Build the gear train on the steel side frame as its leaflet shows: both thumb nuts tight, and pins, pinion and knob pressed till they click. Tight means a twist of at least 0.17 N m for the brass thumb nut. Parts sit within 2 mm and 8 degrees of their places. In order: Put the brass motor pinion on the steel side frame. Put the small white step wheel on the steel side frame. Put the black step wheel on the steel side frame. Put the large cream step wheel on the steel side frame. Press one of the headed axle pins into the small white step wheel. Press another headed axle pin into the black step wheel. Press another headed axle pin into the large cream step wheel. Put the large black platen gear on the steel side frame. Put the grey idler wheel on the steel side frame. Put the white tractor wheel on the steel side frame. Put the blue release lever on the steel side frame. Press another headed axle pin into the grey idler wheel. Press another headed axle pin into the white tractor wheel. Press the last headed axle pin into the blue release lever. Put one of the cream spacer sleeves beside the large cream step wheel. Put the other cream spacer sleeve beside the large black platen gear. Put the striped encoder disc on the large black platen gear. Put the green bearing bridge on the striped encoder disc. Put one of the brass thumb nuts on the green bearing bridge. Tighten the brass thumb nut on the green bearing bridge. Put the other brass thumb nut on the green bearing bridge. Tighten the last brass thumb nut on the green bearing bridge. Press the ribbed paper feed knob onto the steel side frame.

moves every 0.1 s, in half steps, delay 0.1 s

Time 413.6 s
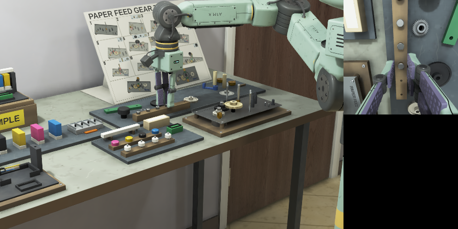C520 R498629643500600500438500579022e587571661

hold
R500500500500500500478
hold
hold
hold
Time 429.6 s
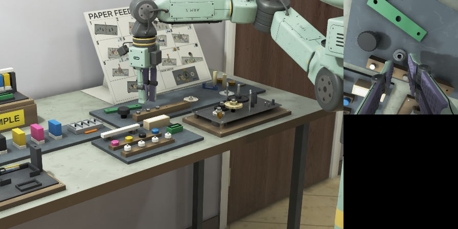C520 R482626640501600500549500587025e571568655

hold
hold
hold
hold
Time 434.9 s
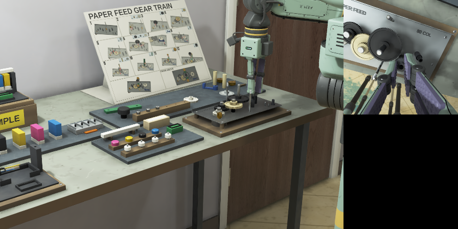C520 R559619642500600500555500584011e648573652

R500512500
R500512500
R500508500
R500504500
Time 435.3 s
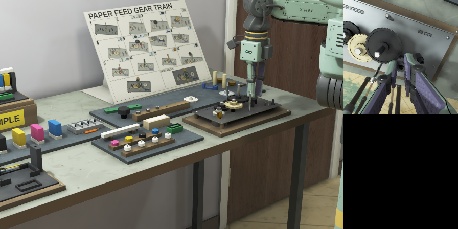C520 R559622642500600500555500584011e648575652

hold
hold
R500502500500500500513
hold
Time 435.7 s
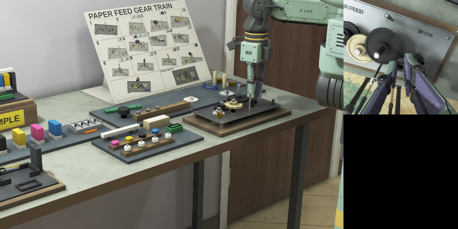C520 R559622642500600500555500584012e648575652

hold
hold
hold
hold
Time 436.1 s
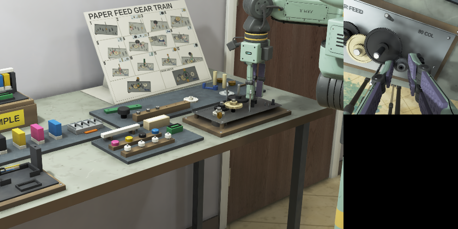C520 R559622642500600500555500584024e648575652

R500488500
R497466501
R489442507500506500500
R476420518500512500500
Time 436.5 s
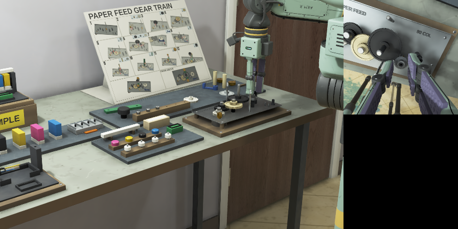C520 R559617643500600500555500583024e648573652

R455422532501520498500
R432444544501528498500
R416476554500534500500
R413500559500538500500
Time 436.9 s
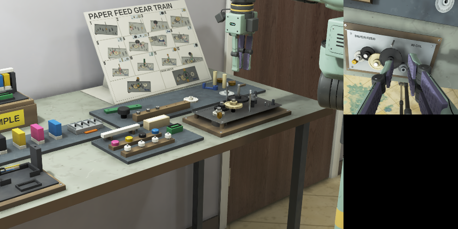C520 R548603650500600500569500573024e638562652

R410516560502538501500
R411526558502538501500e416516528
R413538557502538501500e416542535
R421556553502534501500e424544529
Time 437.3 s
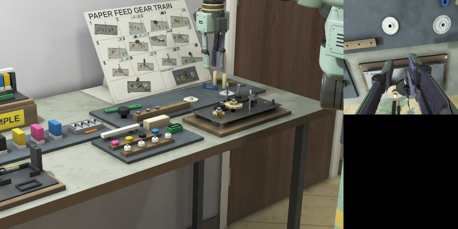C520 R531605661501600499584500554024e619560657

R437572541502528501500e446534519
R458582527501518503500
R479578514503510503500
R492558506
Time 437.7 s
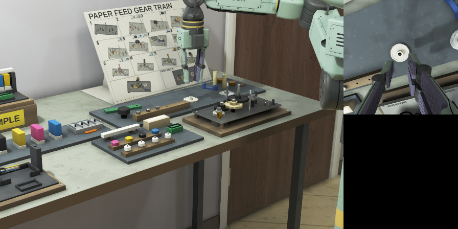C520 R517621670501600499594500534024e606568662

R497534501
R500514500
hold
hold
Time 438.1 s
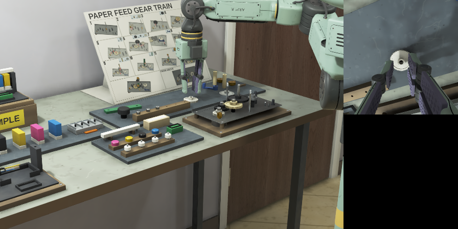C520 R516627671500600500594500534024e606572663

R501512498
R501524498
R500526500
R500520500
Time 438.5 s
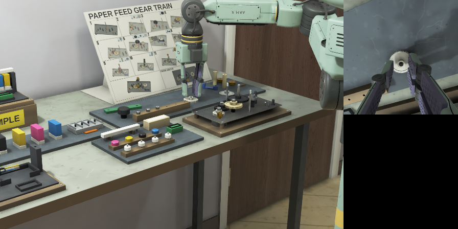C520 R516631671500600500594500534024e606573663

R500512500
hold
hold
R500500500500500500475
hold
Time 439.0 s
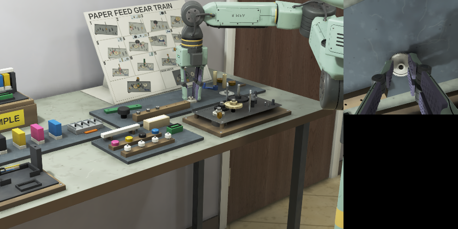C520 R516633671500600500594500534024e607574664

hold
hold
hold
hold
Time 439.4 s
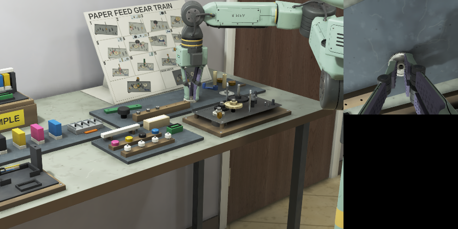C520 R516633671500600500594500534011e607574664

hold
hold
R503488499
R505470497500502500500
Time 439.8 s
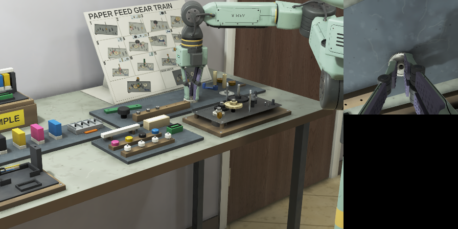C520 R516633671500600500594500534011e606574664

R522454490500508500500
R548444479498520499500
R572450470498530499500
R587466464499534497500
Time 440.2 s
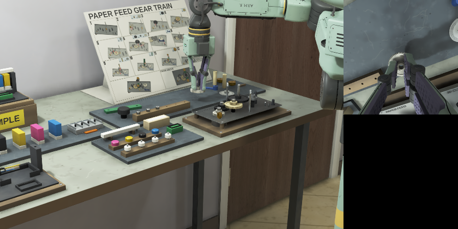C520 R523622668499600500597501524011e612569662

R592480461499536497500e587484475
R592486459498538499500e590512480
R592486459498536499500e587518477
R589486463499536497500e583502467
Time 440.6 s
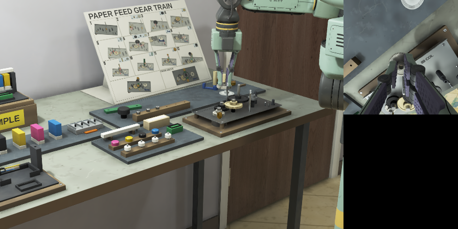C520 R543618659499600501600501497011e631566657

R582488465499534497500
R570492469498528499500
R551498478498520499500
R531506487498512499500
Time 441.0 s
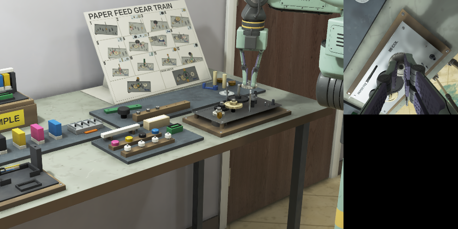C520 R559616652499600501597501475011e648566649

R515510492499508497500
R505506497
hold
hold
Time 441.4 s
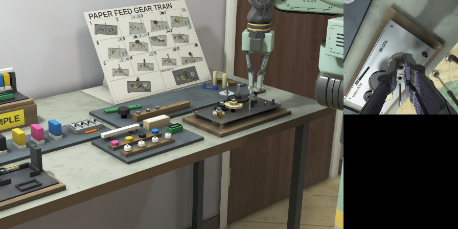C520 R562617651500600500595500470011e652566646

hold
R499504502
R499506502
R500508500
R500508500
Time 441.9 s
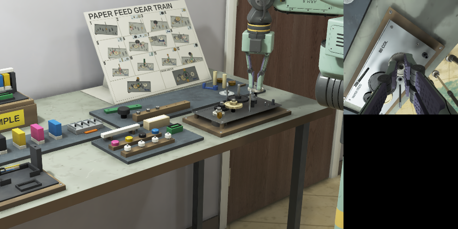C520 R562618651500600500595500470011e652566646

R500508500
R500510500
R500512500
R500514500
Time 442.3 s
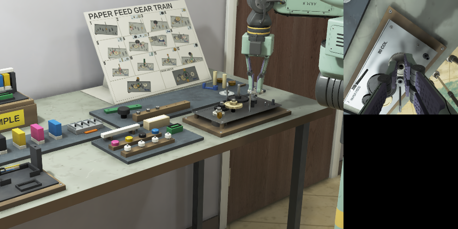C520 R562620651500600500595500470011e652567646

R500512500
R500508500
hold
hold
R500502500500500500514
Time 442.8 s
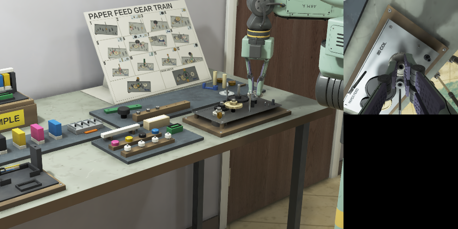C520 R562622651500600500595500470011e652567647

hold
hold
hold
hold
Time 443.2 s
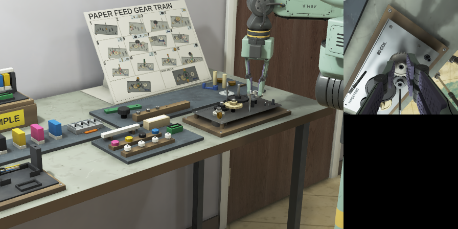C520 R562622651500600500595500470023e652567647

hold
R499492502500502500500
R496474507500504500500
R490468518500512500500
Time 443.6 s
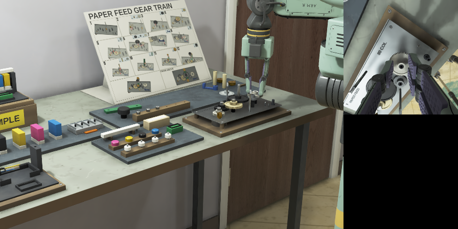C520 R562620651500600500595500469025e652567646

R484478533500524500503
R478492545500532500500
R476502551500536500500e471514525
R474508551500536500500e473532532
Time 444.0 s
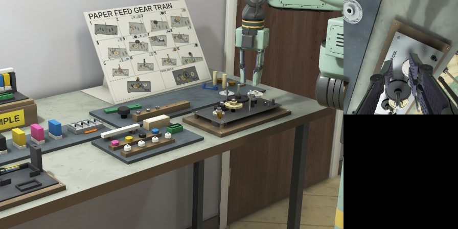C520 R559616657500600500589500455028e649563647

R474512551500536500500e471520525
R474512551502536501500e471498514
R476512551502536501500
R476512551502534501500
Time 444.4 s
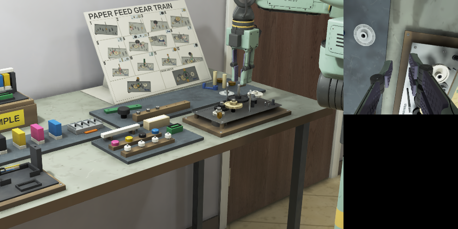C520 R553619670500600500571500430028e642567652

R474512551500536500500
R473512552500536500500
R474510551502536501500
R474510551502536501500
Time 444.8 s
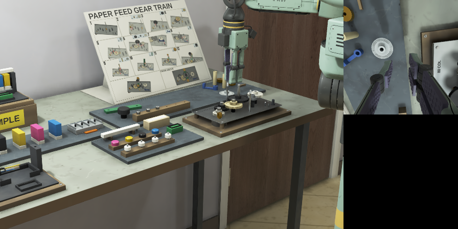C520 R547621681500600499550499414028e635566655

R476512551502536501500
R476512551502536501500
R474510551502534501500
R475510547502532501500
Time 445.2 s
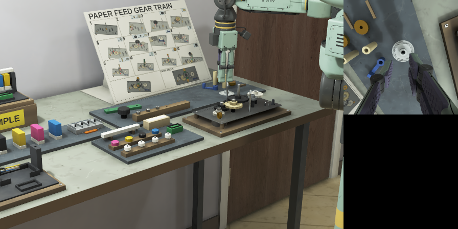C520 R542624692500600500525500403028e627566658

R480512538500528500500
R485512527500520500500
R493514517502512501500
R495512509
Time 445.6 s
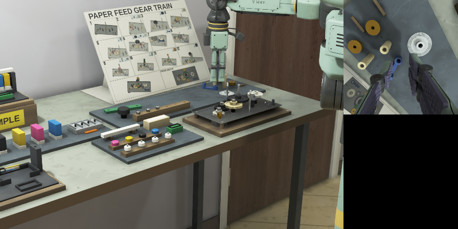C520 R538626700500600499507499400028e619568660

R499508504
R500502500
hold
hold
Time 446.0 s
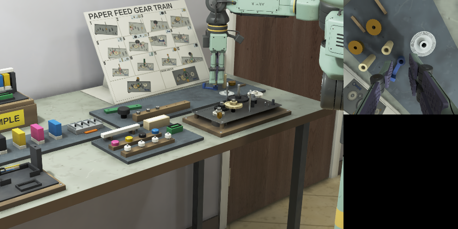C520 R537628700500600500505500400028e619568661

hold
R500512500
R500524500
R500526500500502500500
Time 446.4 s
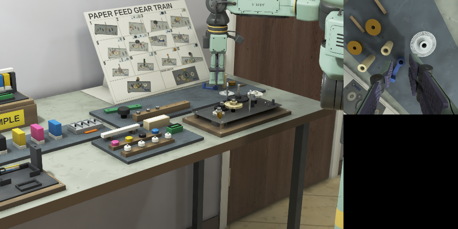C520 R538629700500600500506500400028e619569661

R500520500
R500512500
hold
hold
